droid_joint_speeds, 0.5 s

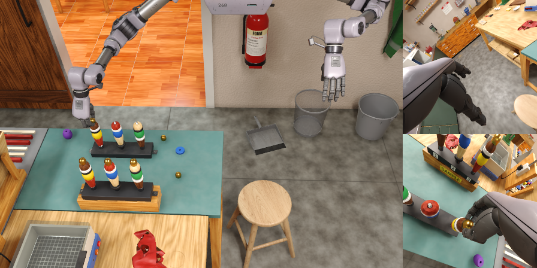R joints 5 53 75 56 -67 -8, 407 -634 219, -31 2 -95, 95 -6 -31, 21, tips 15 29 124, 22 65 125, 5 66 125, -12 41 57, -27 39 53. L joints 4 74 125 -122 71 -144, 417 341 433, 0 0 -100, -100 0 0, 96, tips 15 12 123, 26 -105 124, 5 -106 125, -16 -106 122, -40 -102 103. Torso joints 801. Base. Camera 1634 5 1482, -67 -9 -73, -8 100 -5

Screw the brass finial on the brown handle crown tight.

[0.02, -0.18, 0.09, -0.81, -0.37, 2.28, 0.93, 0.000, 0.000, 0.000, 0.000, 0.000, 0.000, 0.000, 0.000, 0.000, 0.000, 0.003, -0.002, 0.000, 0.002, -0.001, 0.00, 0.00, 0.00, 0.00, 0.00, 0.00, 0.00, 0.000, 0.000, 0.000, 0.000, 0.000, 0.000, 0.000, 0.000, 0.000, 0.000, 0.000, 0.000, 0.000, 0.000, 0.000, 0.000, 0.000, 0.000, 0.000]
